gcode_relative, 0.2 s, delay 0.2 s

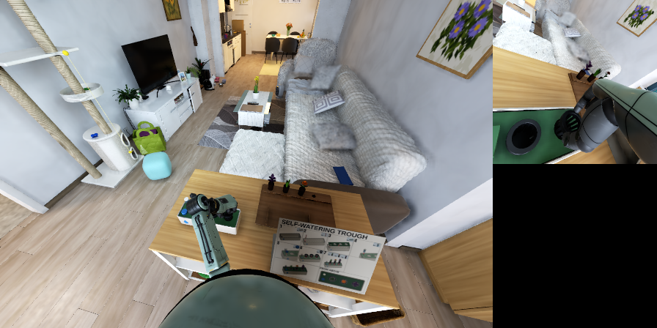R 583 99 138, 2 -3 -100, 64 -76 4, 32, tips 19 21 148, 19 90 150, 8 54 76, -14 52 68. Base. Camera 138 0 930, 71 0 -70, 0 -100 0

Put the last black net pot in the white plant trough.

G91 G1 X-0.2 Y0.0 Z-11.2 A0.0 B0.0 C0.0 S16.2
